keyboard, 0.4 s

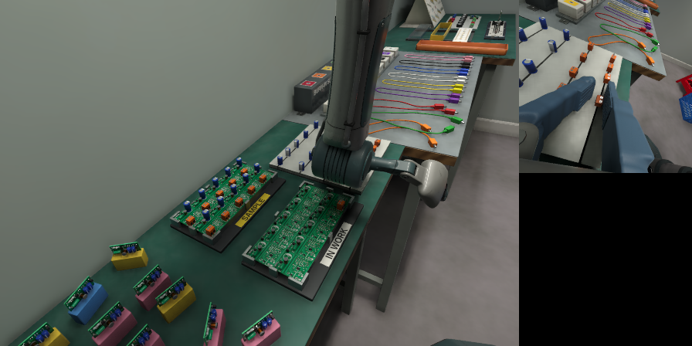R 210 395 565, 42 53 74, 88 -3 -48, 18. Base. Camera 424, -5 59 81, 100 9 0

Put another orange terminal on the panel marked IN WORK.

> a1 x18
